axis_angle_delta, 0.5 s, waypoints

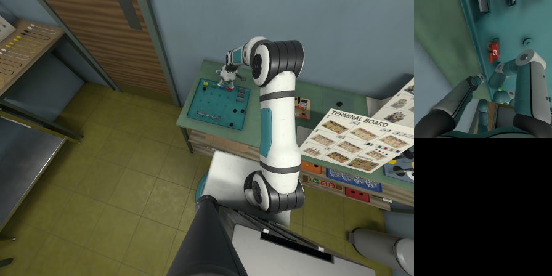R 717 279 75, 31 12 -94, -42 91 -3, 20, tips 0 -1 146, 25 -8 108, 16 22 108, -16 22 108, -26 -8 108. Base. Camera -3 204 818, 35 10 -93, 28 -96 0

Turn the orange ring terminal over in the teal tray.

position: -0.5 -2.4 -1.9; rotation: 0.79 0.03 -0.61 0.3; gripper: 2.1; thumb: 0.0 0.0 0.0; index: 0.0 0.0 0.0; middle: 0.0 0.0 0.0; ring: 0.0 0.0 0.0; little: 0.0 0.0 0.0
base: 0.0 0.0 0.0
